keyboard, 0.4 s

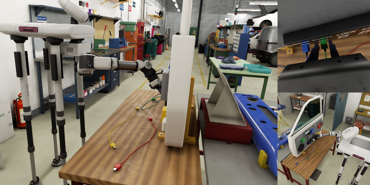R 182 397 1292, 59 80 -14, -22 -1 -97, 32. Base. Camera 546, 1 28 96, 100 -4 0

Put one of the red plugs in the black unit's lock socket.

> a15 r22 w1 q5 z7
